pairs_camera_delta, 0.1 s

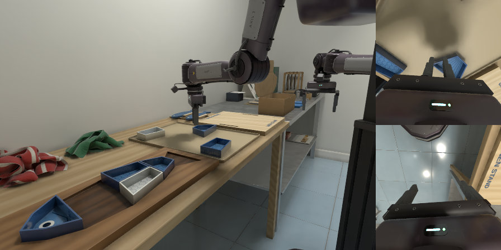R 596 -76 1065, 3 97 25, -88 -10 47, 110. L 33 -16 1022, 3 97 24, -12 -24 96, 22. Base. Camera 314, -3 -97 -25

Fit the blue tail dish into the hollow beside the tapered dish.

R: position x=+0 y=+0 z=+0 | L: position x=+23 y=-12 z=+53 rotation rx=+0.5 ry=+3.4 rz=+1.0 | base forward=+0 left=+0 turn_left=+0.0
